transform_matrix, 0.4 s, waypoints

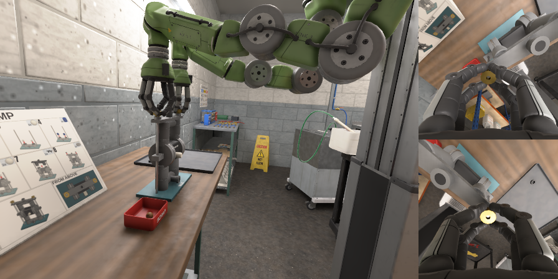R 575 -152 276, 0 0 -100, 67 -74 0, 3, tips 19 -9 146, 18 9 145, -18 9 145, -18 -8 146. L 582 39 277, 0 0 -100, -62 -78 0, 0, tips 19 7 145, 18 -9 146, -18 -9 145, -18 10 146. Base. Camera 334 649 318, 14 -97 -18, -99 -15 6
right matrix: 0.744 0.668 -0.003 0.575 0.668 -0.744 0.001 -0.152 -0.001 -0.003 -1.000 0.276; gripper: 0.003; thumb: 0.019 -0.009 0.146; index: 0.018 0.009 0.145; middle: -0.018 0.009 0.145; ring: -0.018 -0.008 0.146
left matrix: 0.783 -0.622 -0.002 0.582 -0.622 -0.783 0.002 0.039 -0.003 0.000 -1.000 0.277; gripper: 0.000; thumb: 0.019 0.007 0.145; index: 0.018 -0.009 0.146; middle: -0.018 -0.009 0.145; ring: -0.018 0.010 0.146
base: 0.000 0.000 0.000

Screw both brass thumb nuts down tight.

right matrix: 0.591 0.806 -0.005 0.575 0.806 -0.591 0.001 -0.152 -0.002 -0.005 -1.000 0.278; gripper: 0.009; thumb: 0.019 -0.013 0.146; index: 0.018 0.012 0.146; middle: -0.018 0.012 0.146; ring: -0.018 -0.010 0.146
left matrix: 0.898 -0.440 0.001 0.582 -0.440 -0.898 -0.005 0.038 0.003 0.004 -1.000 0.278; gripper: 0.022; thumb: 0.018 0.020 0.147; index: 0.018 -0.020 0.146; middle: -0.018 -0.020 0.146; ring: -0.018 0.020 0.147
